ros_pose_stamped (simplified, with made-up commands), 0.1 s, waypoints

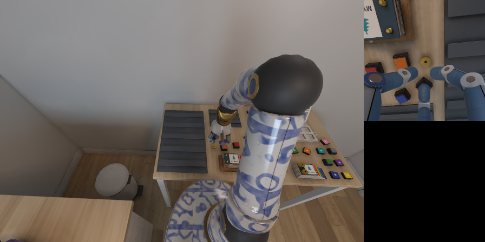R 424 -13 88, -1 0 -100, 59 81 -1, 21, tips 0 -19 145, 16 9 145, -16 9 145. Base. Camera 16 153 743, 62 1 -78, 2 -100 0
pose: {position: {x: 0.4239, y: -0.0126, z: 0.0883}, orientation: {x: -0.309, y: -0.951, z: 0.003, w: 0.002}}
gripper: {position: 0.0214}
thumb: {thumb_x: 0.0000, thumb_y: -0.0192, thumb_z: 0.1454}
index: {index_x: 0.0159, index_y: 0.0093, index_z: 0.1451}
middle: {middle_x: -0.0161, middle_y: 0.0092, middle_z: 0.1452}
base: {forward: 0.0000, left: 0.0000, turn_left: 0.000}

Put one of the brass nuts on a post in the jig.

pose: {position: {x: 0.4250, y: -0.0113, z: 0.0723}, orientation: {x: -0.309, y: -0.951, z: 0.002, w: 0.001}}
gripper: {position: 0.0263}
thumb: {thumb_x: 0.0000, thumb_y: -0.0214, thumb_z: 0.1465}
index: {index_x: 0.0188, index_y: 0.0106, index_z: 0.1462}
middle: {middle_x: -0.0185, middle_y: 0.0109, middle_z: 0.1463}
base: {forward: 0.0001, left: 0.0003, turn_left: 0.001}
